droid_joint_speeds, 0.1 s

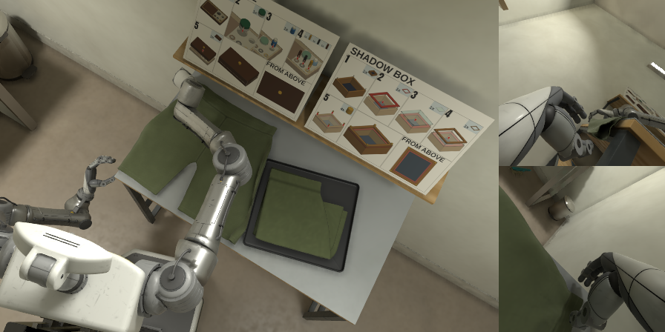R joints 77 26 -94 63 50 -29 13, 854 -41 839, 42 -28 -86, 51 86 -3, 56, tips 13 15 134, 25 87 135, 6 87 135, -11 88 131. L joints 17 38 -84 78 67 82 49, 487 180 720, 44 -86 25, -75 -51 -42, 41, tips 14 -22 134, 25 -79 135, 7 -79 135, -11 -80 132. Torso joints 707. Base. Camera 42 -335 2322, 34 0 -94, 22 -97 8

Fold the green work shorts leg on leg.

[-0.03, -0.04, -0.01, -0.07, 0.00, 0.03, -0.02, 0.46, 0.000, 0.000, 0.000, 0.000, 0.000, 0.000, 0.000, 0.000, 0.000, 0.000, 0.000, 0.000, 0.00, 0.03, 0.08, 0.12, -0.04, -0.11, -0.45, 0.58, 0.000, 0.000, 0.000, 0.000, 0.000, 0.000, 0.000, 0.000, 0.000, 0.000, 0.000, 0.000, -0.001, 0.000, 0.000, 0.00]
